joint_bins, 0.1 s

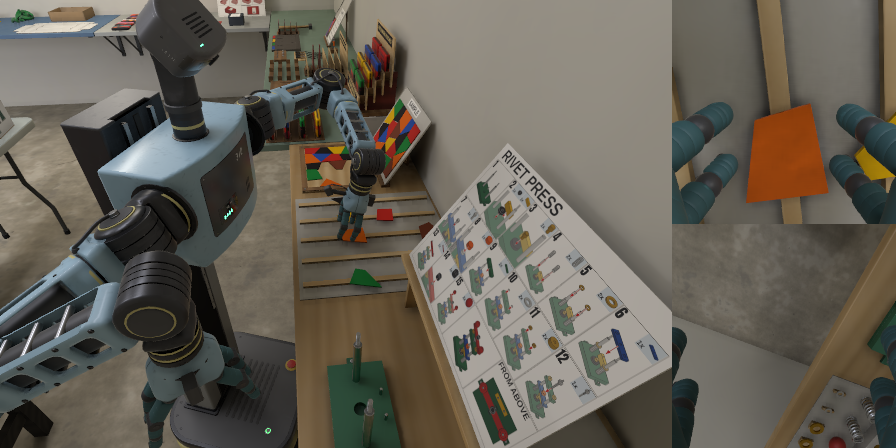R joints 110 113 -81 136 -74 115 163, 250 -403 229, -1 0 -100, 73 68 0, 112, tips 19 -66 131, 19 66 131, -19 66 131, -19 -66 131. L joints 96 68 -113 128 -86 79 161, 316 227 41, -23 -5 -97, -22 97 0, 61, tips 18 39 131, 19 -38 131, -19 -38 131, -19 38 131. Torso joints 674. Base. Camera 486 -607 747, -18 75 -63, 97 23 0

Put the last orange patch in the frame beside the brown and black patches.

128 128 128 128 128 128 128 255 128 128 128 128 128 128 128 128 128 128 128 128 126 127 127 127 127 127 128 119 128 128 128 128 131 128 128 130 128 128 126 128 128 128 128 128
